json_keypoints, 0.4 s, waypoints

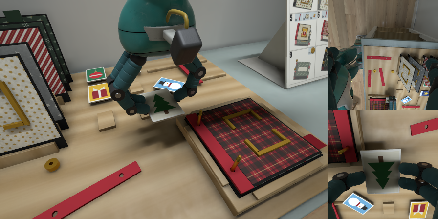R 368 -97 81, 0 1 -100, 0 100 1, 44, tips 0 -33 131, 12 28 131, -12 28 131. L 289 343 354, 1 0 -100, 100 0 1, 126, tips 0 75 145, 12 -74 147, -12 -74 147. Base. Head -22 42. Camera 186 -31 245, 69 -28 -67, -37 -93 0
{"right": {"points": [368.6, -98.4, 201.2, 368.3, -129.6, 80.9, 368.2, -65.3, 81.4], "thumb": [0.0, -33.0, 130.6], "index": [11.5, 28.4, 130.7], "middle": [-11.5, 28.5, 130.7]}, "left": {"points": [288.1, 342.7, 473.9, 362.1, 343.0, 354.4, 216.0, 342.5, 353.3], "thumb": [0.0, 75.1, 145.4], "index": [11.5, -74.0, 146.6], "middle": [-11.5, -74.0, 146.5]}, "base": [0.0, 0.0, 0.000], "head": [-0.384, 0.734]}

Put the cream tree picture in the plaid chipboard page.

{"right": {"points": [309.7, -201.3, 203.4, 310.0, -225.7, 83.3, 309.7, -176.5, 83.4], "thumb": [0.0, -29.5, 129.5], "index": [11.5, 24.6, 129.7], "middle": [-11.5, 25.2, 129.9]}, "left": {"points": [288.1, 342.4, 473.9, 362.1, 342.9, 354.5, 216.0, 342.3, 353.4]}, "base": [-0.1, 0.1, 0.000], "head": [-0.382, 0.733]}
